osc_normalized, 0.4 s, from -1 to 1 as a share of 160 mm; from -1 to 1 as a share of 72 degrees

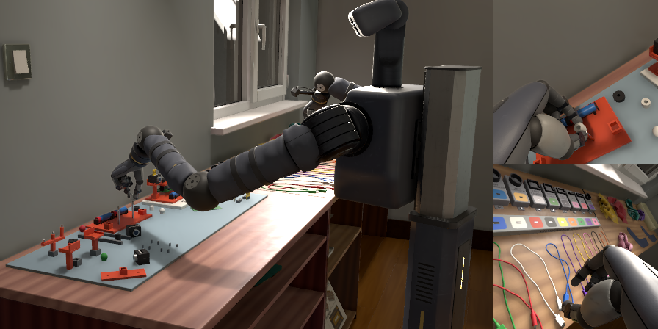R 572 -498 211, -4 -8 -100, 81 -59 1, 13, tips 15 27 124, 15 66 126, 7 44 74, -10 40 66, -22 39 60. L 740 215 89, 6 -19 -98, -98 -20 -2, 1, tips 15 -36 124, 16 -59 125, 7 -45 63, -10 -43 56, -22 -41 51. Base. Camera -587 1343 551, 61 -77 -21, -78 -62 2

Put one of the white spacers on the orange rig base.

[0.000, 0.000, 0.000, 0.000, 0.000, 0.000, 0.75, 0.000, 0.000, 0.000, 0.000, 0.000, 0.000, 0.000, 0.000, 0.000, 0.000, 0.000, 0.000, 0.000, 0.000, 0.000, 0.002, -0.001, -0.061, 0.006, -0.005, -0.001, 1.00, 0.000, 0.000, 0.000, 0.000, 0.000, 0.000, 0.000, 0.000, 0.000, 0.000, 0.000, 0.000, 0.000, 0.000, 0.000, 0.000, 0.000, 0.000]
